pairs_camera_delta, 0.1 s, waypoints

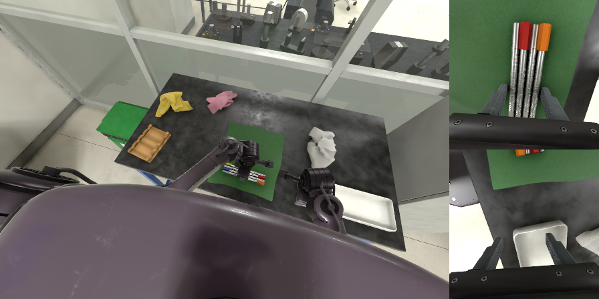R 293 170 662, 17 40 90, 35 -88 33, 71. L 89 107 782, 0 47 88, -32 84 -44, 56. Base. Head 15 62. Camera 1558, 0 -47 -88

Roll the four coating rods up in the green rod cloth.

R: position x=-30 y=-6 z=-5 rotation rx=-0.4 ry=-0.6 rz=+0.1 | L: position x=+0 y=+1 z=+0 rotation rx=+0.1 ry=+0.0 rz=+0.2 | base forward=+0 left=+0 turn_left=+0.0 | head pan=+0.0 tilt=-0.3
